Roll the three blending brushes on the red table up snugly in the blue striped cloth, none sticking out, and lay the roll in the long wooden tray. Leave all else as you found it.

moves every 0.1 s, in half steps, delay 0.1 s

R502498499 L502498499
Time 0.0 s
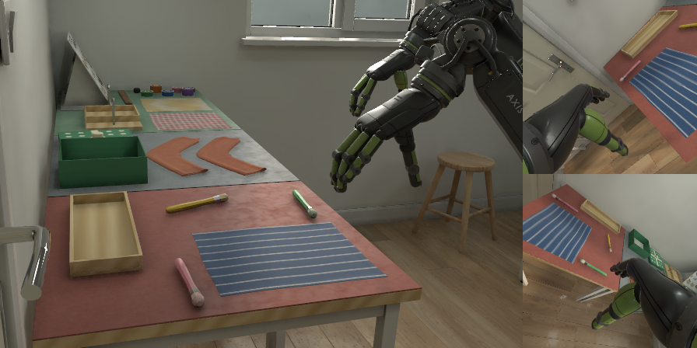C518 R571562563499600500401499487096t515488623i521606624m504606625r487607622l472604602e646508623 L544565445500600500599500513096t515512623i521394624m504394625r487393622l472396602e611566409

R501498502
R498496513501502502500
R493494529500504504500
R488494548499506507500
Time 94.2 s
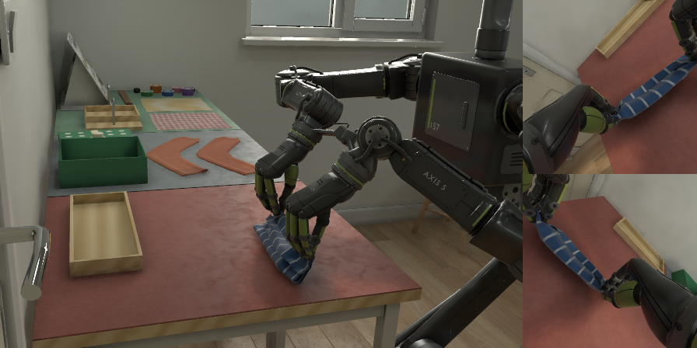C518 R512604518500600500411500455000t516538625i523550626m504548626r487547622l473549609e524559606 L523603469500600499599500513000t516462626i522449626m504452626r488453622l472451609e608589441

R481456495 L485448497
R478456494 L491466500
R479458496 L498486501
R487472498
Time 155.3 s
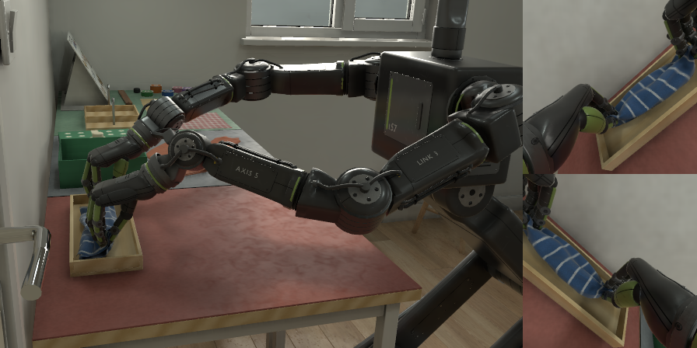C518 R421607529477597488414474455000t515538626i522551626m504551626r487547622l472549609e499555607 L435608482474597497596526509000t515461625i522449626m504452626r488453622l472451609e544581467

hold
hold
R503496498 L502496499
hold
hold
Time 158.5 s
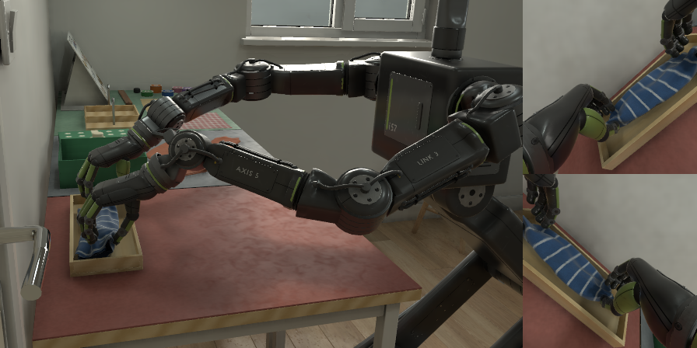C518 R421607529477597488414474455024t515527624i521566625m504566625r488566622l472568609e499555607 L435608481474597497596526509022t515472624i521434626m504435625r488434622l472432609e544581467

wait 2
R503496501 L502496499
R504480500 L504480500
R505460502 L507460501
R511448503 L513448499
R517448506 L518448499
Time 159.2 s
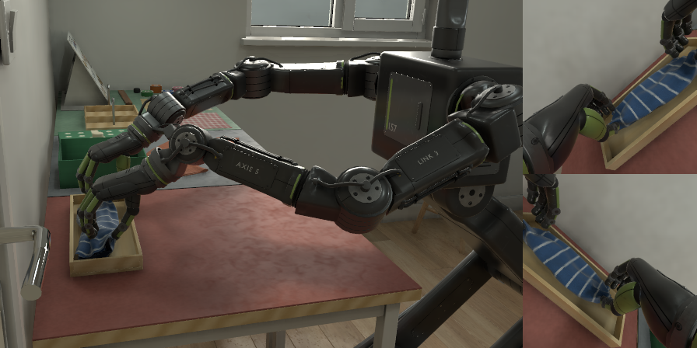C518 R421603529477597488414474455024t515527624i521566625m504566625r487566622l472569609e499554608 L435604482474597497596526509023t515472624i521434625m504434625r488433622l472432609e544580466

R531450519501502497500 L537450500500500496500
R549452530503502494500 L558454502502500492500
R563454538504500491500e511462553 L576454501503500489500
R569454542506500490500e514462554 L582456500500500488500
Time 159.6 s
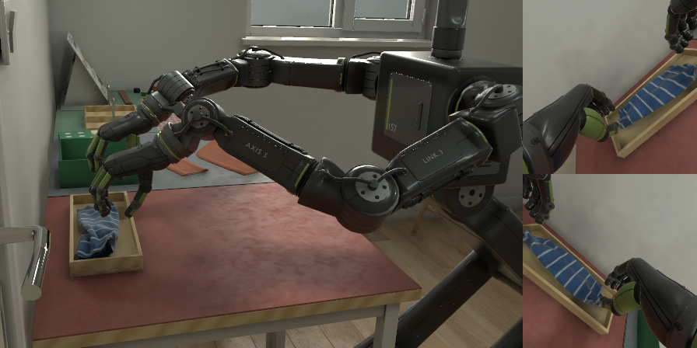C518 R428593533479597489414476455024t515527624i521566625m504566625r487566622l472569609e499548615 L443594482477597498597524510023t515472624i521434626m504434625r488433622l472431609e545578461

R573456544506500490500 L585456500500500488500
R572456542506500490500 L582456500502500487500
R550472532504500491500 L557472500
R520486512 L525488500
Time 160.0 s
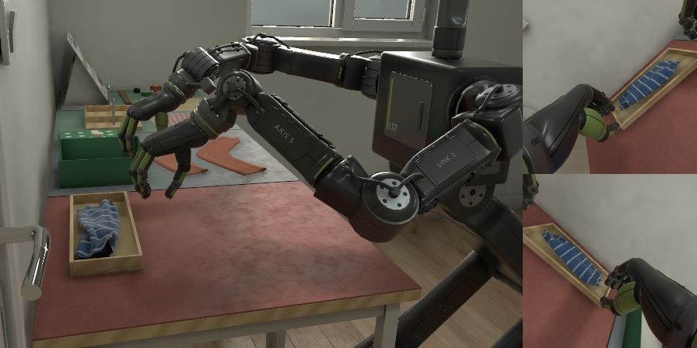C518 R443583543485599493412483455024t515527624i521566625m504566625r487566622l472569609e503541628 L461584482484599498598516510023t515472624i521434626m504434625r488433622l472431609e550578453

hold
hold
hold
hold
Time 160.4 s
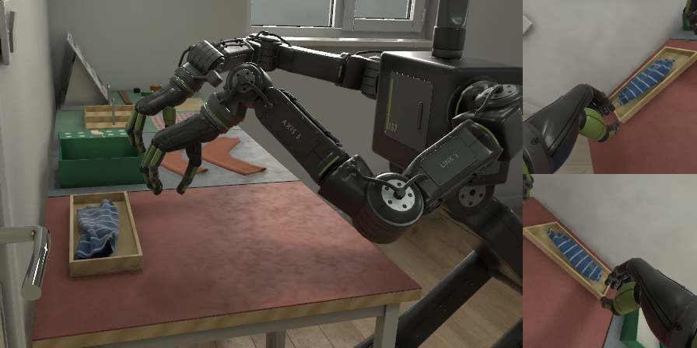C518 R445582544487599493412486454024t515527624i521566625m504566625r487566622l472569609e504540629 L464583482486599499598514510023t515472624i521434626m504434625r488433622l472431609e551578452

hold
R503496501 L503496501
hold
hold
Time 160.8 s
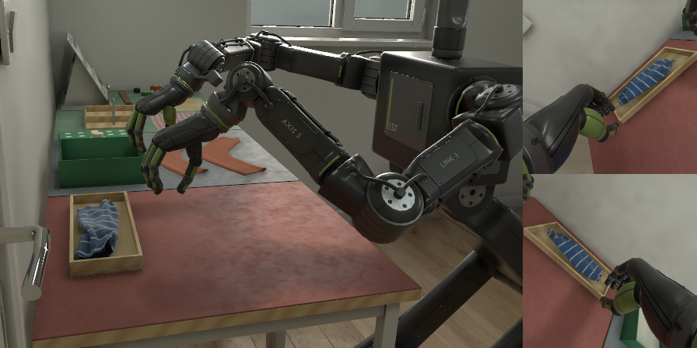C518 R445582544487599493412486454024t515527624i521566625m504566625r487566622l472569609e504540629 L464583482486599499598514510023t515472624i521434625m504434625r488433622l472431609e551578452

hold
hold
hold
hold
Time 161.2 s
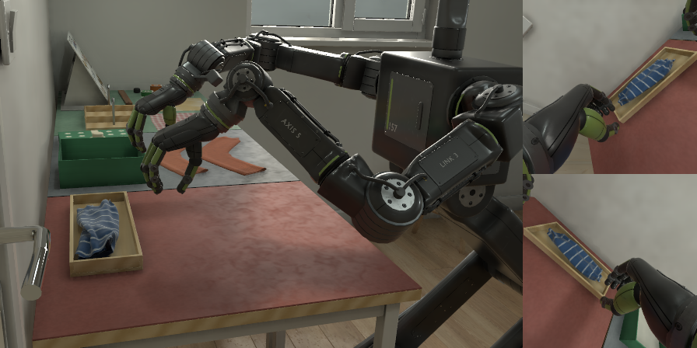C518 R445582544487599493412486454024t515527624i521566625m504566625r487566622l472569609e504540629 L464583482486599499598514510023t515472624i521434625m504434625r488433622l472431609e551578452

hold
hold
hold
hold
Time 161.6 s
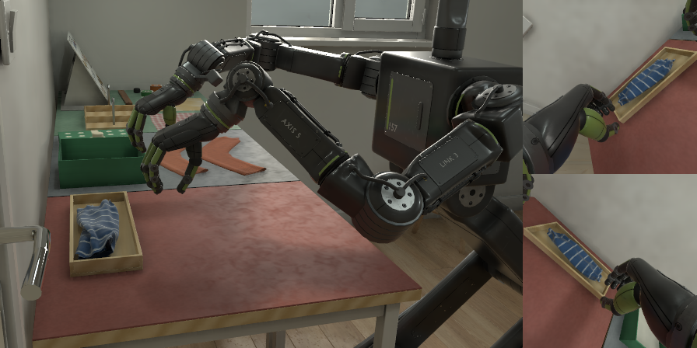C518 R445582544487599493412486454024t515527624i521566625m504566625r487566622l472569609e504540629 L464583482486599499598514510023t515472624i521434626m504434625r488433622l472431609e551578452

done
